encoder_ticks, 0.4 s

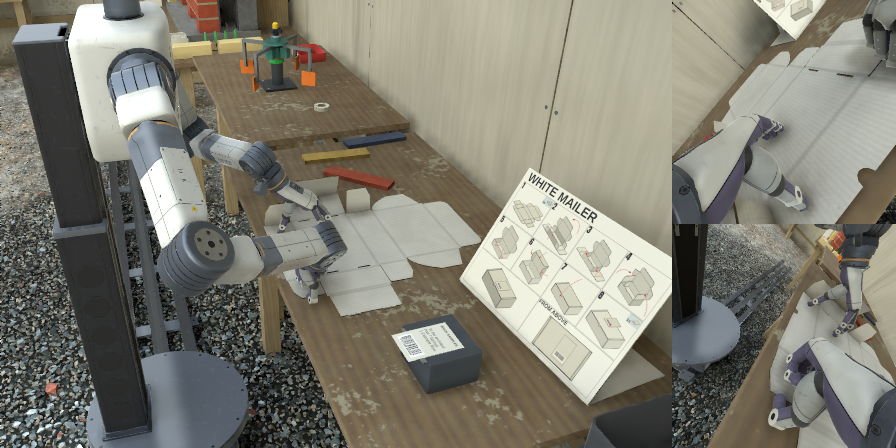R joints 12 59 -44 103 89 -56 -75, 357 -249 -4, 1 -1 -100, -4 100 -1, 7, tips 16 17 106, 20 35 72, 6 43 74, -10 40 66, -21 39 60. L joints 15 18 -61 110 -7 -74 48, 405 -17 15, 3 -1 -100, -95 30 -3, 96, tips 15 13 123, 21 -106 124, 3 -105 125, -12 -107 122, -28 -104 102. Torso joints 762. Base. Camera 103 -1384 883, 23 82 -52, 96 -27 1
2179,2721,1548,3220,3060,1412,1198,7,16,17,106,20,35,72,6,43,74,-10,40,66,-21,39,60,2215,2253,1353,3296,1973,1208,2599,96,15,13,123,21,-106,124,3,-105,125,-12,-107,122,-28,-104,102,762,0,0,2048

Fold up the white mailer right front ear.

2186,2712,1543,3233,3047,1408,1222,7,16,16,106,20,35,72,6,43,74,-10,40,65,-21,39,60,2218,2251,1354,3281,1993,1210,2593,96,15,12,123,21,-106,124,5,-108,126,-12,-107,121,-28,-104,102,761,0,0,2048
